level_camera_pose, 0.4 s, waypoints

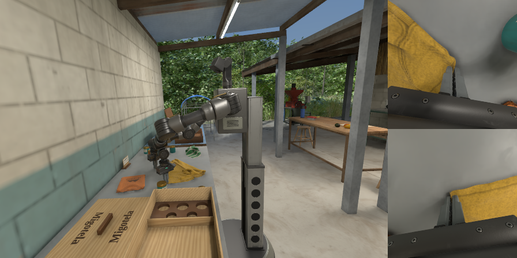R -354 587 1443, -5 99 9, 75 -2 67, 3. L -222 587 1173, 2 100 2, -75 3 -66, 3. Base. Camera 602, -1 19 98, 100 5 0
R411647611495599509575498567003 L444647543502600502425503434003 B500500500

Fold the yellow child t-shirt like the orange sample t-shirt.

R412647611495599509575497567002 L445647544502600502425503434002
